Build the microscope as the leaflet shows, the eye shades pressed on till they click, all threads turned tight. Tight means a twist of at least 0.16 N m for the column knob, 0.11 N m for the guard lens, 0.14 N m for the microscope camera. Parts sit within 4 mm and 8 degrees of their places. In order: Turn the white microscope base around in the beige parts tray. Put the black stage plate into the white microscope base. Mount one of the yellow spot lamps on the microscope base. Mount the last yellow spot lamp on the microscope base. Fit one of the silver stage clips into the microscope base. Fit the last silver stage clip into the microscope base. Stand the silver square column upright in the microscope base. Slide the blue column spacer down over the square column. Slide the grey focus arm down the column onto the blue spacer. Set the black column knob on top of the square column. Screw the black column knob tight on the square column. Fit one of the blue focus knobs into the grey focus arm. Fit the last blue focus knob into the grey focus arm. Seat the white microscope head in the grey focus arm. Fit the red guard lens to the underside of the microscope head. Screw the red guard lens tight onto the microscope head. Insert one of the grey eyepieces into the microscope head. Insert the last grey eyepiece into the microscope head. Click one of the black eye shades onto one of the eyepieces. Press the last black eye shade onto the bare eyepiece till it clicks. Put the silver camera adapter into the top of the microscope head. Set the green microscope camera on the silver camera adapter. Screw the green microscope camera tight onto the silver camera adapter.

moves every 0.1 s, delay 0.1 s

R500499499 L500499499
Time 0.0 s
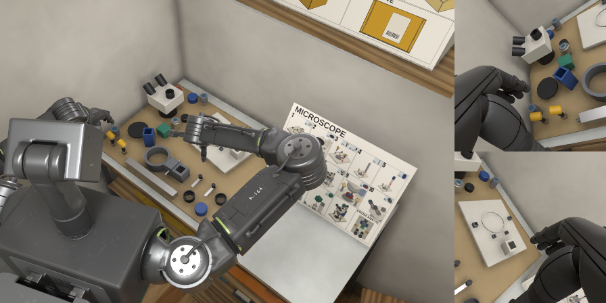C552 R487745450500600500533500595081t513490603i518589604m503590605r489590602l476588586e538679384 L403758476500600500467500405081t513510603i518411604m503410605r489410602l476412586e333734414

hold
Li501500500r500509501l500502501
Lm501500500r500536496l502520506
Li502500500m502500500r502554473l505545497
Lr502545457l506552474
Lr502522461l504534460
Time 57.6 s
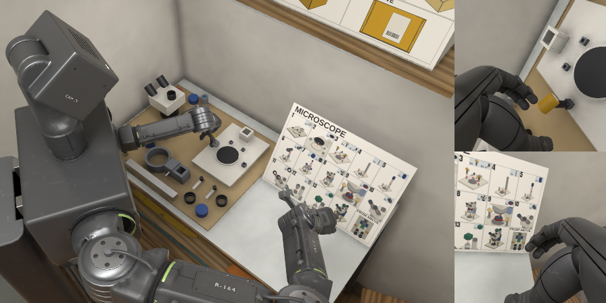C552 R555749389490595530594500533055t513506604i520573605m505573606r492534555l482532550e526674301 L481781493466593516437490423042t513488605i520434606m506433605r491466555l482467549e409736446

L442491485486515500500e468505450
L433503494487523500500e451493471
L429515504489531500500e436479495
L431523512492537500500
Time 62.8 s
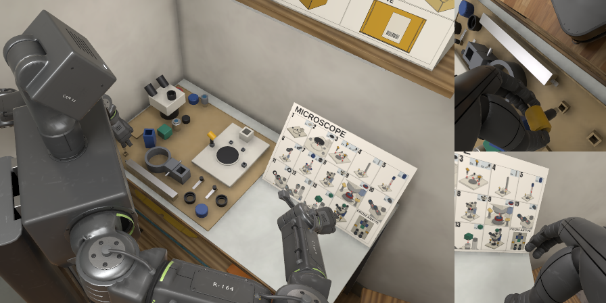C552 R555749389490595530594500533055t513506604i520573605m505573606r492534555l482532550e526674301 L407792497487588546432459560025t512480605i520443606m505442605r492466548l482465543e356703448

L513489501493482496500
L521484502489473495500
L526483502487468495500
L531483502486464497500
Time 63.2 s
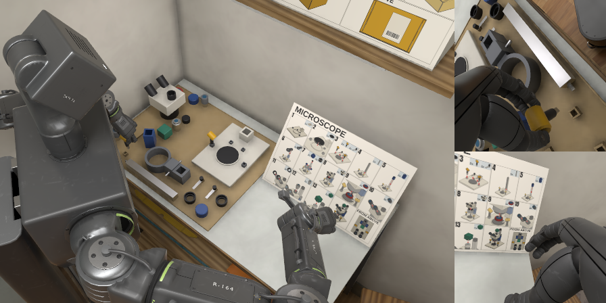C552 R555748389490595530594500533055t513506604i520573605m505573606r492534555l482532550e526674301 L412789497482592535419466547025t512480605i520443606m505442605r492465548l482465543e357705448

L533485502486463499500
L535487502487463501500
L536489502488463502500
L538490501489462504500
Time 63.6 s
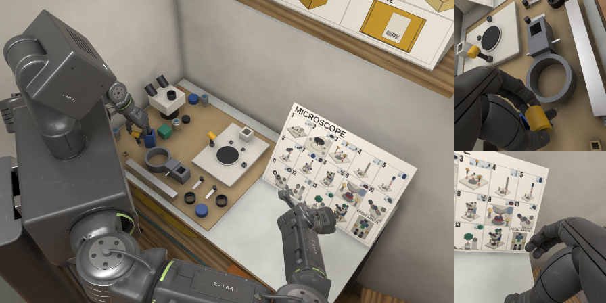C552 R555749389490595530594500533055t513506604i520573605m505573606r492534555l482532550e526674301 L423784498473596509405472513025t512480605i520443606m505442605r492465547l482465543e362710450

L539491500489462505500
L540492500489462506500e529516517
L540493500489463506500e527505526
L541495500490463507500e526495536
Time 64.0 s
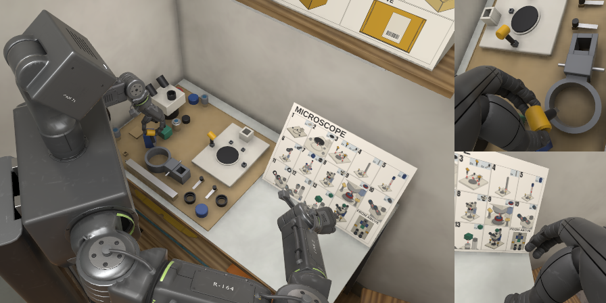C552 R555749389490595530595500533055t513506604i520573605m505573606r492534555l482532550e526674301 L436781497468593483410465475025t512480605i520443606m505442605r492465547l482465543e371716454

L542496499490463508500e528489541
L541497498491463509500t501484496m501507498r500499499e531487541
L541497497492464509500e535487538
L541499497493465510500e538489534
